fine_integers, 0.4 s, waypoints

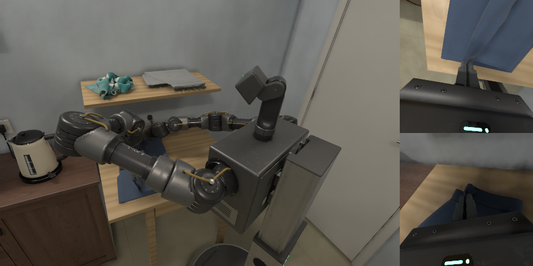R 792 19 875, 84 13 -52, 16 -99 0, 4. L 471 255 914, 0 0 -100, -34 -94 0, 3. Base. Camera -195 595 1623, 56 -63 -54, -72 -69 7
79158,1853,87546,-26643,-2129,-14987,406,47094,25500,91393,-30927,5430,-1,341,0,0,0

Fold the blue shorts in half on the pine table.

79758,3335,85283,-27202,-1754,-14304,202,48088,28356,86363,-30913,5425,-35,198,-1,0,0
